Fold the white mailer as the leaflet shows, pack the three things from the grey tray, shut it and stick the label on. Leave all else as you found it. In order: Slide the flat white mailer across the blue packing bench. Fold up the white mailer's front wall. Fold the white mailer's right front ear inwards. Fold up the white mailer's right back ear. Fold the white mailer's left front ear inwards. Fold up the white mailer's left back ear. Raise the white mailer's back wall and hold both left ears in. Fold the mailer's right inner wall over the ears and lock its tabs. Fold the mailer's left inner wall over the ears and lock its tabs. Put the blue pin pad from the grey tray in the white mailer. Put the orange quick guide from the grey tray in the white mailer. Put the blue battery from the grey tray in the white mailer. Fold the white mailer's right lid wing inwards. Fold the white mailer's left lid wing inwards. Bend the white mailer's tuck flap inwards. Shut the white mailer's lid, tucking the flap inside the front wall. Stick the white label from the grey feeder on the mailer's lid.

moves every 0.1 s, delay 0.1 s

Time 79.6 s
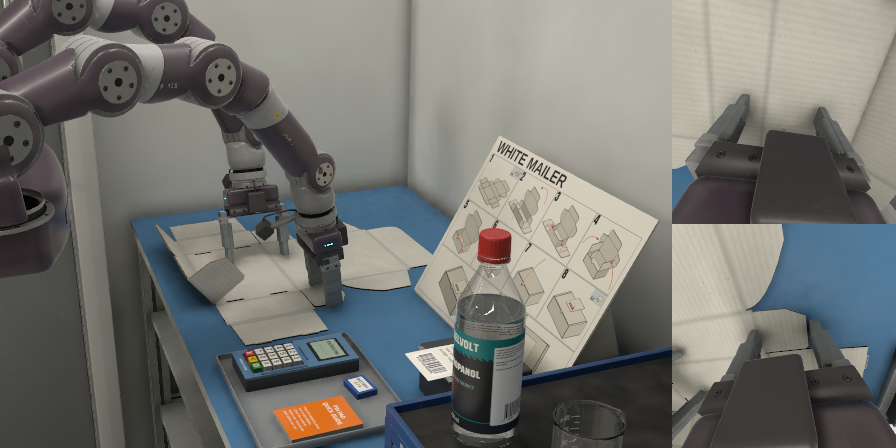C522 R497678619510599511537506407070e454574578 L464679656509596475406500465094e427565651

R498503506
hold
hold
R499501504
R499499504
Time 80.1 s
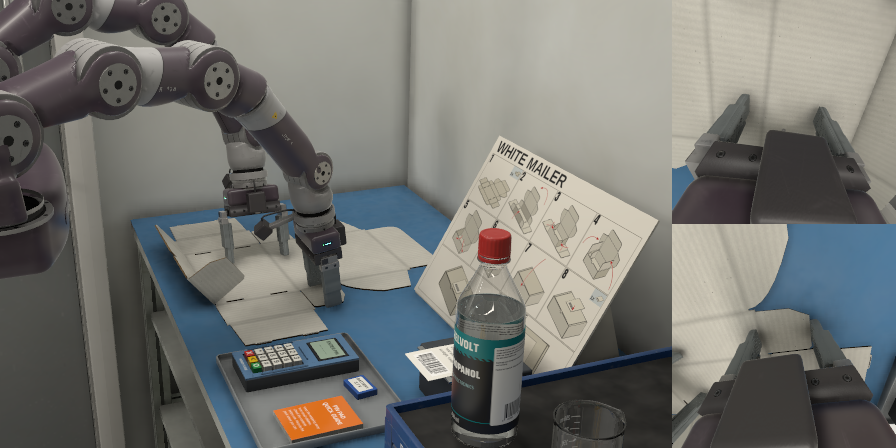C522 R497678620511599510537505407072e454575579 L464679656509596475406500465094e427565651

R499498504
R499497504
hold
hold
hold
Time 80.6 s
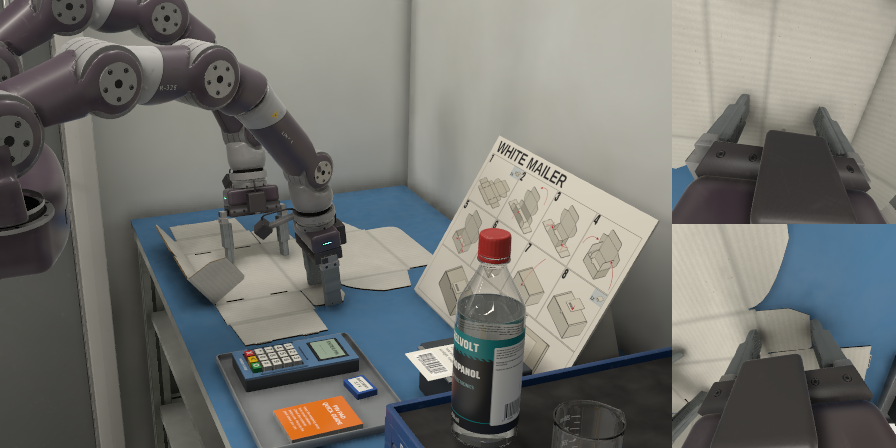C522 R497678620511599510538506408072e454574579 L464679656509596475406500465094e427565651

R499497504
R499495505
R498491505
R498488506
R497484508
R497483509
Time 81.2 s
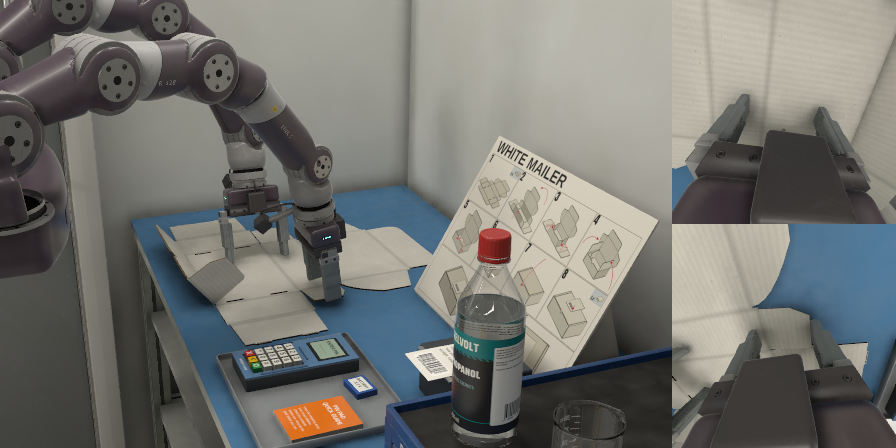C522 R497674620511599510538505408072e453570579 L464679656509596475406500465094e427565651

R498489506
R500497501
R502508496
R503516493
R502518495
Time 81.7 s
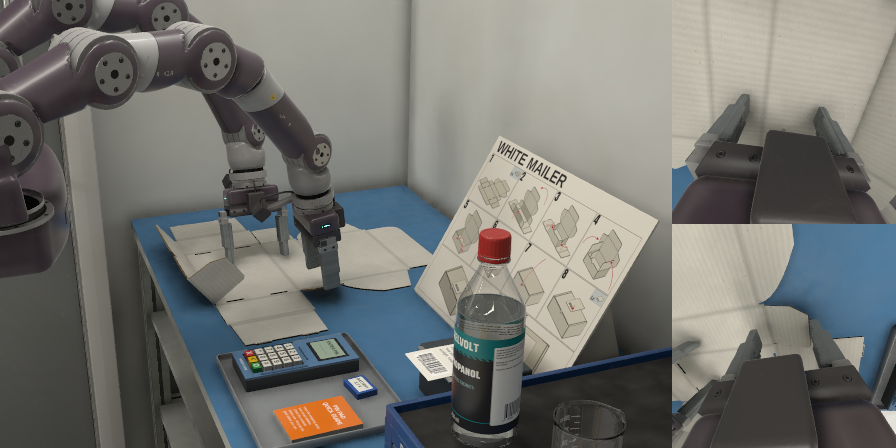C522 R497672620510599511538506408070e454570578 L464679656509596475406500465094e427565651

R500514500
R499505504
R498495506
R497486509
R496480513502500500500
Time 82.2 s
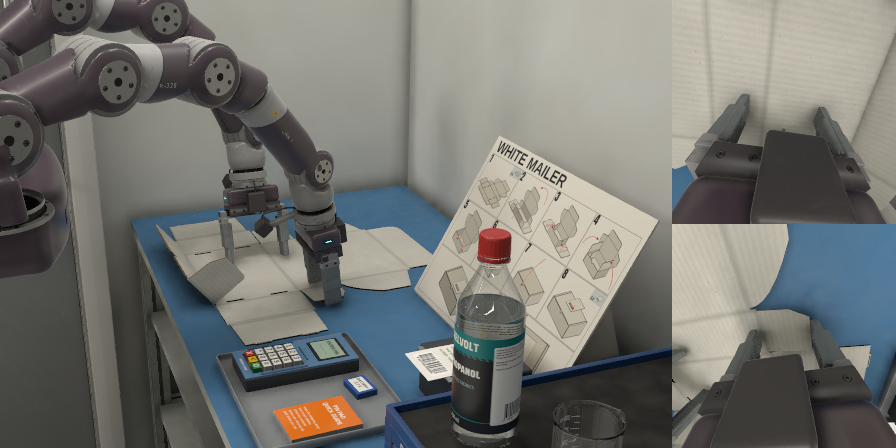C522 R497676620510599511537506407072e453572579 L464679656509596475406500465094e427565651

R493476519505500502500
R490475526509500504500
R486478533517499507507
R485483535522500509500
R486493535522500509500
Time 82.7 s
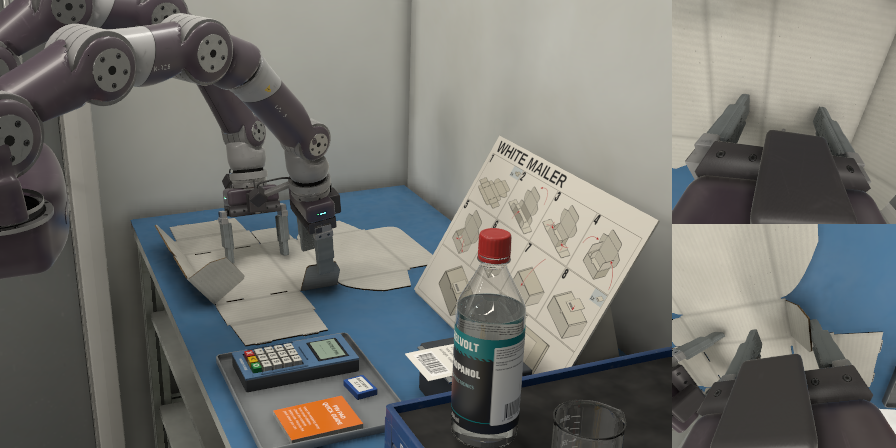C522 R491663633503595530536527411070e452564578 L464679656509596475406500465094e427565651

R487506534519500508500
R489516528514500506500e503524504 Le500508501
R491521520510500504500e503525504 L498509498
R495517511506500502500 L497502499
R497511505503500501500 L497493501
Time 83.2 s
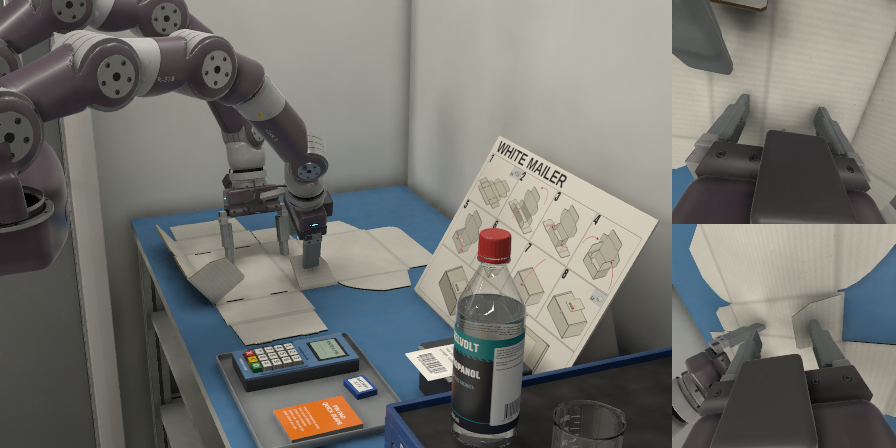C522 R487669645495587550533549419070e453575580 L464679656509596474406500465094e426565651

R498504502 L496484503
L496479503
L497486501
L499494500
R499501499
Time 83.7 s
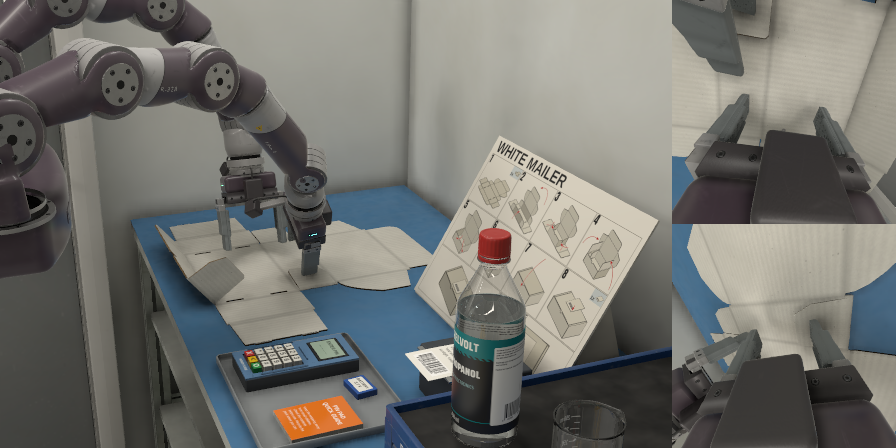C522 R487671646495586551533550420070e453575580 L463673657509596474406500466094e425559651

hold
R499500499501500500514 L498499500
R497499499500498499500 L494493503501499500500
R493498497498496497500 L488485508503499501500
R482495492495487492500 L480476515505499502500
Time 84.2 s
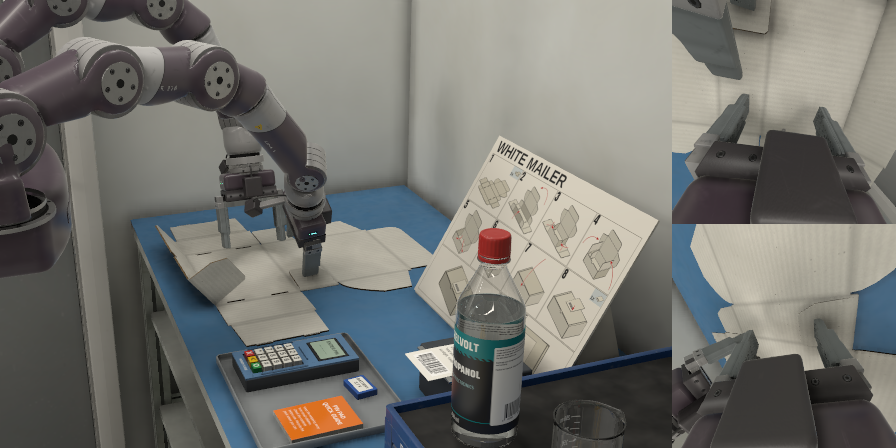C522 R486670646495586550535549420083e452574580 L461671658509596475406500465094e423556652

R472491488492478487500 L473469520507498502500
R470490488492468484500 L464471521508498502500
R472495488492462484500 L458479520508499503500
R477501488494458485500 L454489520508499503500
R481505488495456487500 L451496518507499503500
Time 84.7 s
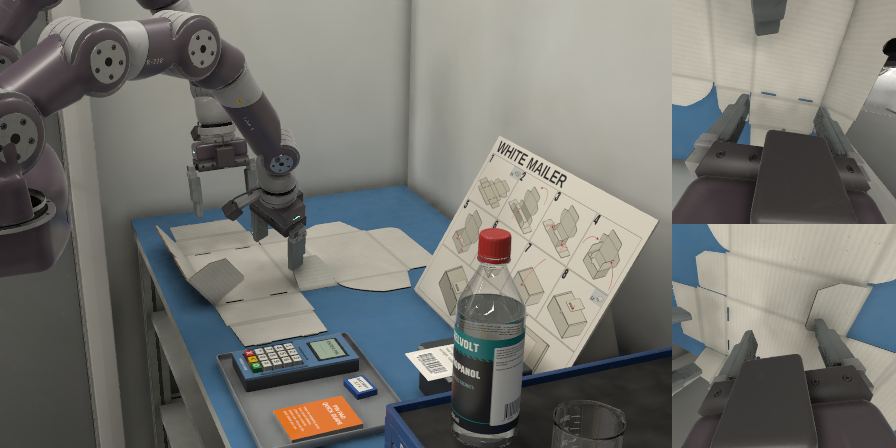C522 R473668641496593536579525445084e445563583 L445659669507599487407502463094e411541653

R482507488496455488500 L449502513507500503500
R483508488497456488500 L450507508507500503500
R484512485499457490500 L459508504505500502500
R488515485501461493500 L471507501504500502500
R493515489501473496500 L485504499
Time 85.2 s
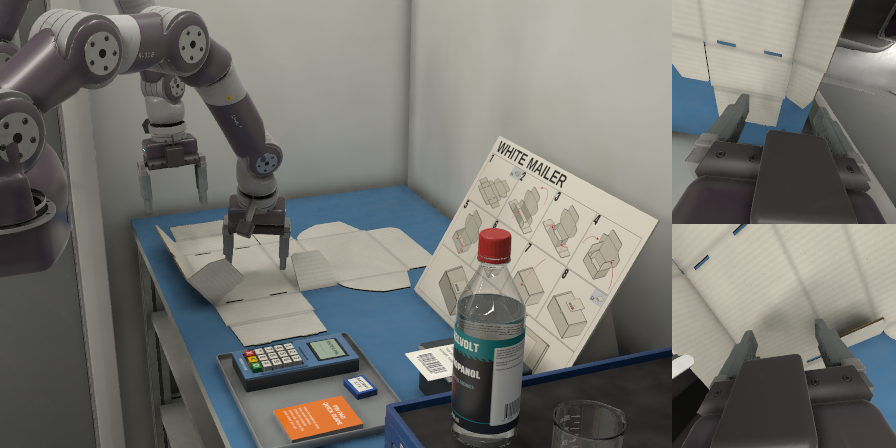C522 R465673635492596527598503519084e443565584 L421661674504600497407503463094e402538656

R496514493501486498500 L495501498
R498510496500494499500
R498507498
hold
L500500500
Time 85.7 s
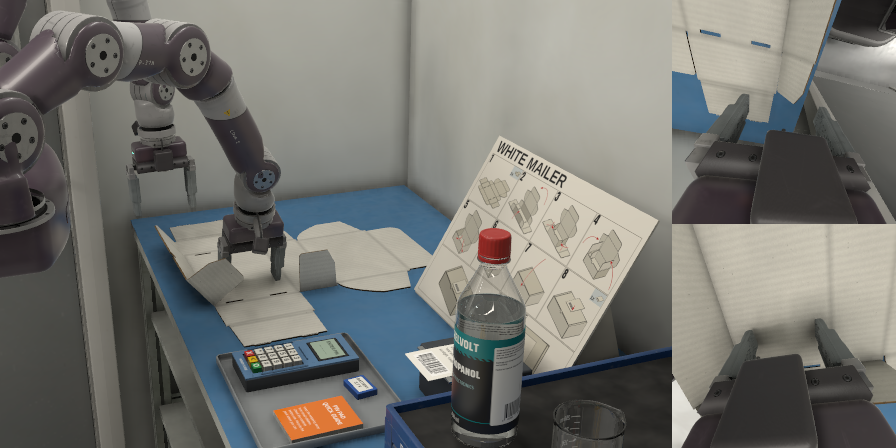C522 R464677633490596526593499538083e443568584 L419661674503600499407502463094e402538656

hold
hold
R498507498 L502508501
R498508498 L505518502501500499500
R498510498 L511526504501500497500
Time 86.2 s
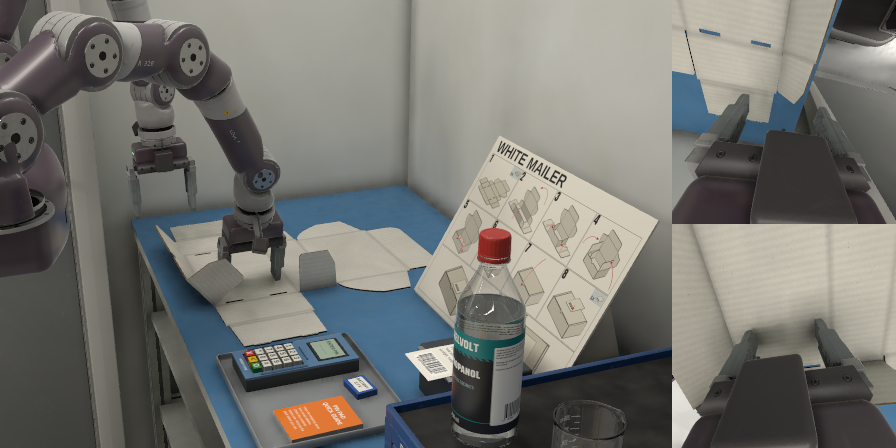C522 R464677633490596526593499538083e443568584 L420664674503600499407502463094e403542658

R498511498 L517528507501500496500
L524523509502500495500
L528514510502500494500
R498511499 L532507511500499494500
L539510514500499494500
